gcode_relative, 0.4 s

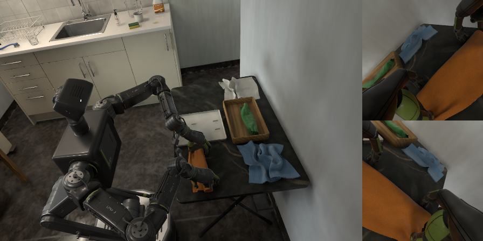R 511 -102 25, 0 0 -100, 99 17 0, 64, tips 15 7 124, 23 86 125, 6 86 125, -10 40 66, -21 39 60. L 492 100 24, 0 1 -100, -99 12 0, 60, tips 15 -9 124, 24 -84 125, 6 -85 125, -10 -40 66, -21 -39 60. Base. Camera 546 -771 1029, -10 74 -66, 99 0 -15

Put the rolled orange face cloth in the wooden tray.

T1 G91 G1 X-0.2 Y-0.6 Z-8.1
T2 G91 G1 X0.1 Y0.7 Z-6.8 A0.0 B0.0 C0.0 S60.0
